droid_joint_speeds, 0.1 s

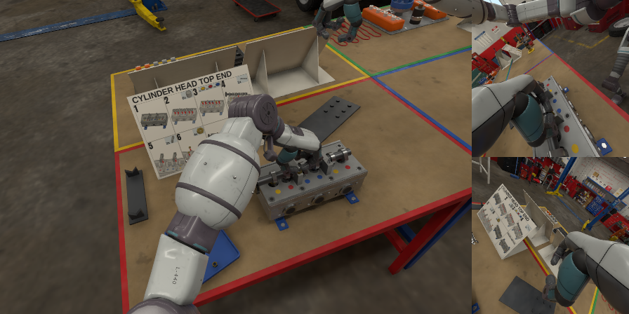R joints 151 51 -87 92 89 -82 31, 798 -258 363, -1 0 -100, 98 20 -1, 13, tips 24 35 134, 26 82 135, 9 55 92. L joints 122 43 -72 107 119 -79 -43, 623 41 154, 0 -1 -100, 33 95 -1, 0, tips 26 -44 134, 27 -71 136, 9 -56 78. Torso joints 325. Base. Camera 303 428 752, 58 -35 -73, -59 -80 -9

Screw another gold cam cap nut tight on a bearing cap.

[-0.01, 0.00, 0.00, 0.00, 0.00, 0.00, 0.00, 0.89, 0.000, 0.000, 0.000, 0.000, 0.000, 0.000, 0.000, 0.000, 0.000, -0.04, -0.09, 0.03, -0.11, 0.14, -0.20, -0.40, 1.00, 0.000, 0.000, 0.000, 0.000, 0.000, 0.000, 0.000, 0.000, 0.000, 0.003, 0.000, 0.000, 0.00]
